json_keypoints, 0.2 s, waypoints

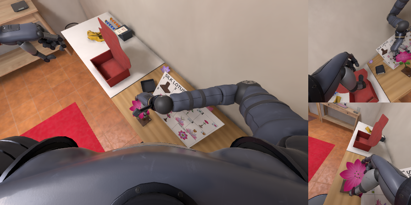R 338 73 229, -12 24 -96, 88 48 1, 65, tips 15 -8 124, 15 100 125, 6 43 71, -10 40 63, -21 39 57. L 443 346 494, 15 -31 -94, -48 81 -35, 17, tips 17 -25 107, 17 -69 108, 6 -44 75, -10 -40 66, -21 -39 59. Base. Head 0 66. Camera 110 1 805, 41 0 -91, 0 -100 0
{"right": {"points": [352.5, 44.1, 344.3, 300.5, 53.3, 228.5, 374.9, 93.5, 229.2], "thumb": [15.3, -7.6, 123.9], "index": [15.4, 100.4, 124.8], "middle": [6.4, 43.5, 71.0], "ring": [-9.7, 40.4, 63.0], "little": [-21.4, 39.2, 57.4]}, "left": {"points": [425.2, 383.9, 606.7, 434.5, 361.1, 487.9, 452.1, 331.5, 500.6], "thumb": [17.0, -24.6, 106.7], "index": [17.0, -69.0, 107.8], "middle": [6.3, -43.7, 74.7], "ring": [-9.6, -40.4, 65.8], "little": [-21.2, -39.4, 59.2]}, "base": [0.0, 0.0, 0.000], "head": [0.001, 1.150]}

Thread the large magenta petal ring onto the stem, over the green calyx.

{"right": {"points": [353.2, 42.8, 340.3, 306.7, 57.1, 225.1, 368.2, 90.3, 225.6], "thumb": [15.3, -3.8, 124.7], "index": [15.4, 96.8, 125.6], "middle": [6.4, 43.4, 71.8], "ring": [-9.8, 40.4, 62.7], "little": [-21.1, 39.1, 57.9]}, "left": {"points": [425.3, 384.0, 606.7, 434.4, 361.7, 487.7, 452.3, 331.4, 500.7], "thumb": [16.9, -24.7, 106.7], "index": [16.6, -69.4, 107.7], "middle": [6.3, -43.7, 74.8], "ring": [-9.6, -40.3, 65.1], "little": [-21.0, -39.4, 59.2]}, "base": [0.6, 0.0, 0.000], "head": [0.019, 1.148]}
